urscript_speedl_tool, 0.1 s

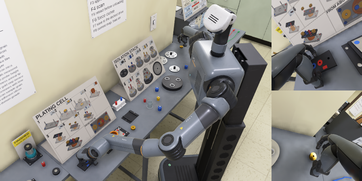R 403 1132 1867, 0 100 0, -33 0 94, 24, tips 17 19 108, 26 74 109, 6 44 75, -13 40 67. L -249 1163 742, 1 100 0, 90 -1 -43, 30, tips 16 -15 110, 27 -78 110, 6 -44 64, -13 -42 57. Base. Camera 1167, 0 67 75, 100 0 0

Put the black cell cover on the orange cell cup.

speedl(in_tool([0.000, 0.000, 0.000, 0.00, 0.00, 0.00]), a=5) # right
rq_move(193) # right
set_thumb([0.000, 0.000, 0.000]) # right
set_index([0.000, 0.000, 0.000]) # right
set_middle([0.000, 0.000, 0.000]) # right
set_ring([0.000, 0.000, 0.000]) # right
speedl(in_tool([0.036, 0.001, -0.151, 0.00, 0.00, 0.00]), a=5) # left
rq_move(218) # left
set_thumb([0.000, 0.000, 0.000]) # left
set_index([0.000, 0.000, 0.000]) # left
set_middle([0.000, 0.000, 0.000]) # left
set_ring([0.000, 0.000, 0.000]) # left
set_base([0.000, 0.000, 0.00])
